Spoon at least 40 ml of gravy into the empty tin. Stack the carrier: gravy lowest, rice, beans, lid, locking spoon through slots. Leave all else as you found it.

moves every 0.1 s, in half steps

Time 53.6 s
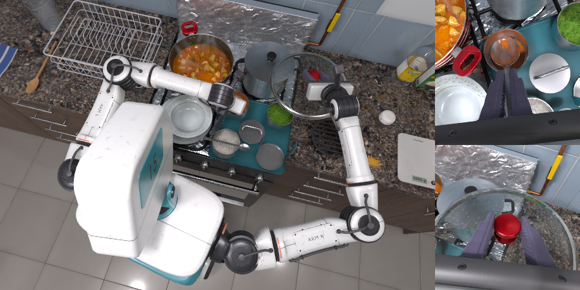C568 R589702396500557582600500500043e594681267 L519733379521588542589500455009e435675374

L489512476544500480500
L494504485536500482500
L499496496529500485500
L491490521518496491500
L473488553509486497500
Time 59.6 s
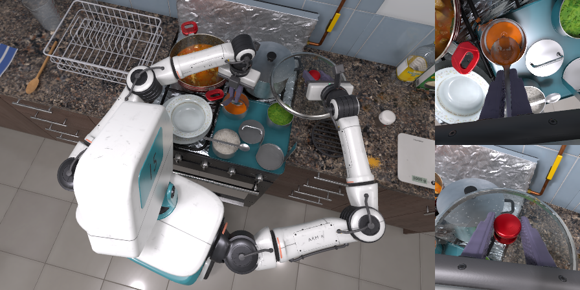C568 R589702396500557582600500500043e594680267 L523728385499600498589500455009e452676366

hold
hold
hold
hold
hold
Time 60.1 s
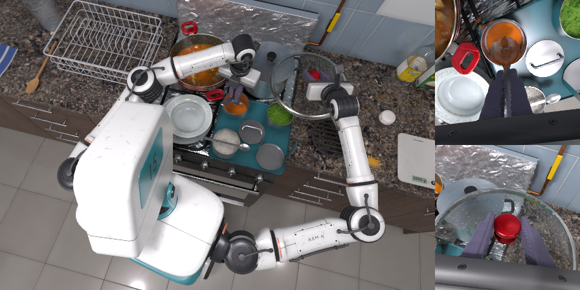C568 R589702396500557582600500500043e594680267 L523728385499600499589500455009e453676365

L498496501
L498496501498500501500
L500498500
hold
hold
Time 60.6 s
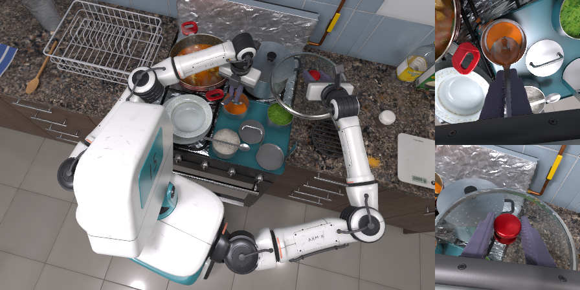C568 R589702396500557582600500500043e594680267 L523728385499600498589500455009e453676365

hold
hold
hold
hold
hold
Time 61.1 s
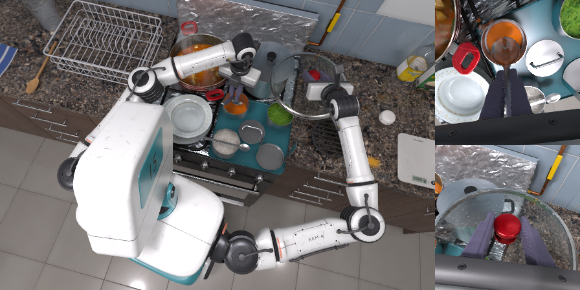C568 R589702396500557582600500500043e594680267 L523728385499600498589500455009e453676365

hold
hold
hold
hold
hold
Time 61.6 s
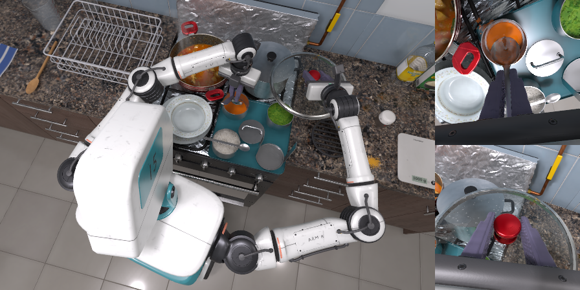C568 R589702396500557582600500500043e594680267 L523728385499600498589500455009e453676365

hold
hold
hold
hold
hold
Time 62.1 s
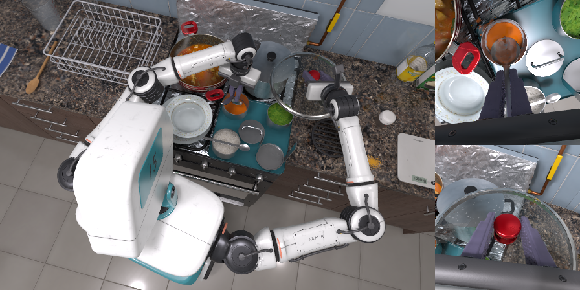C568 R589702396500557582600500500043e594680267 L523728385499600498589500455009e453676365

hold
hold
hold
hold
hold
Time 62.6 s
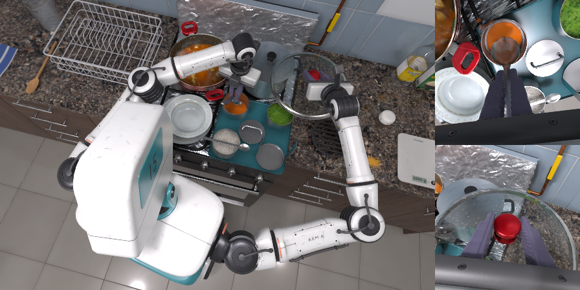C568 R589702396500557582600500500043e594680267 L523728385499600498589500455009e453676365

hold
hold
hold
hold
hold
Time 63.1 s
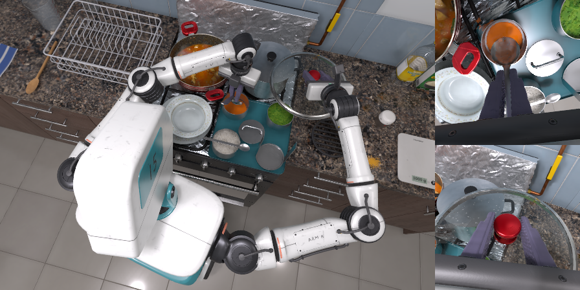C568 R589702396500557582600500500043e594680267 L523728385499600498589500455009e453676365

hold
hold
hold
hold
hold
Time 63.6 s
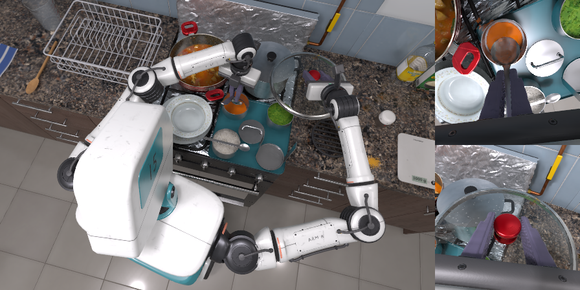C568 R589702396500557582600500500043e594680267 L523728385499600498589500455009e453676365

hold
L496504495511500496500
L494510489524500489500
L489514483532500484500
L488514479535500480500
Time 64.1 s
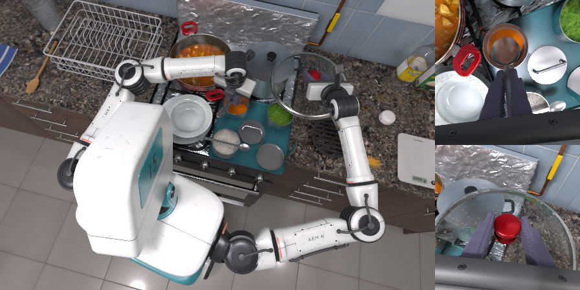C568 R589702396500557582600500500043e594680267 L522730383508598518589501455009e444675370

L486516475539500479500
L485518471545500477500
L485518471549500476500
L488512474545500477500
L494504483536500482500
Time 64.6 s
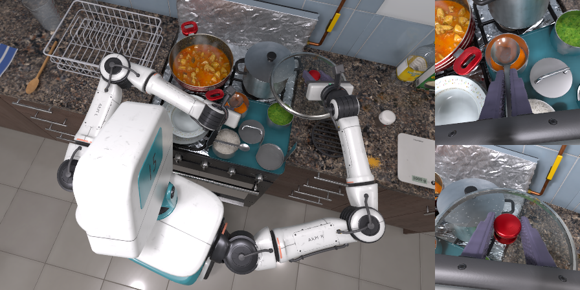C568 R589702396500557582600500500043e594680267 L518734376528578556589500455009e434673374

L499496496527500486500
L492490520520496490500
L473486553511486496500e478490504
L453484579502478499500e459490509
L441484594496472501500e447496513
